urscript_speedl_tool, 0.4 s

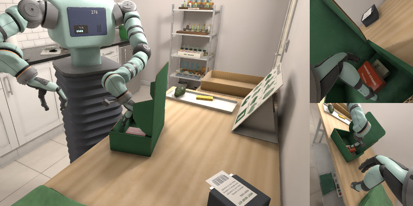R -335 323 666, 6 100 0, 100 -6 5, 40, tips 13 13 104, 18 65 105, 4 66 105. L -64 453 762, 0 100 0, -97 0 24, 81, tips 13 16 101, 18 -95 101, 3 -94 102. Base. Camera 528, 1 41 91, 100 -2 0

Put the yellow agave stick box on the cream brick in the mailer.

speedl(in_tool([0.000, 0.000, 0.000, 0.00, 0.00, 0.00]), a=5) # right
rq_move(127) # right
set_thumb([0.000, 0.000, 0.000]) # right
set_index([0.000, 0.000, 0.000]) # right
set_middle([0.000, 0.000, 0.000]) # right
speedl(in_tool([-0.003, -0.001, 0.002, 0.00, 0.00, 0.00]), a=5) # left
rq_move(0) # left
set_thumb([0.000, -0.005, 0.002]) # left
set_index([0.000, 0.000, 0.000]) # left
set_middle([0.000, 0.000, 0.000]) # left
set_base([0.000, 0.000, 0.000])
